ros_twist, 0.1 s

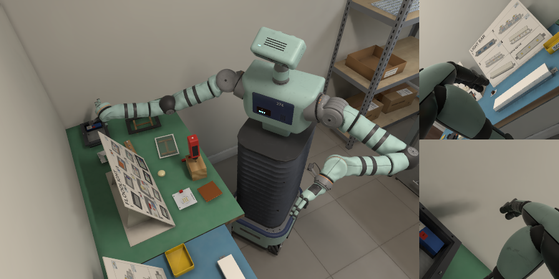R 395 -800 130, -18 -32 -93, -48 -80 36, 81, tips 12 -31 89, 17 110 90, 3 111 91. L 463 265 180, 44 -12 -89, -86 23 -46, 81, tips 13 10 103, 18 -89 104, 3 -89 105. Base. Camera 1122 340 1165, -58 -39 -71, -52 85 -4

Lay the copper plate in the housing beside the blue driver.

right_twist: {linear: {x: 0.000, y: 0.000, z: 0.000}, angular: {x: 0.00, y: 0.00, z: 0.00}}
right_gripper: {position: 0.081}
right_thumb: {thumb_x: 0.000, thumb_y: 0.000, thumb_z: 0.000}
right_index: {index_x: 0.000, index_y: 0.000, index_z: 0.000}
right_middle: {middle_x: 0.000, middle_y: 0.000, middle_z: 0.000}
left_twist: {linear: {x: 0.000, y: 0.000, z: 0.000}, angular: {x: 0.00, y: 0.00, z: 0.00}}
left_gripper: {position: 0.081}
left_thumb: {thumb_x: 0.000, thumb_y: 0.000, thumb_z: 0.000}
left_index: {index_x: 0.000, index_y: 0.000, index_z: 0.000}
left_middle: {middle_x: 0.000, middle_y: 0.000, middle_z: 0.000}
cmd_vel: {linear: {x: -0.209, y: 0.196}, angular: {z: 0.15}}
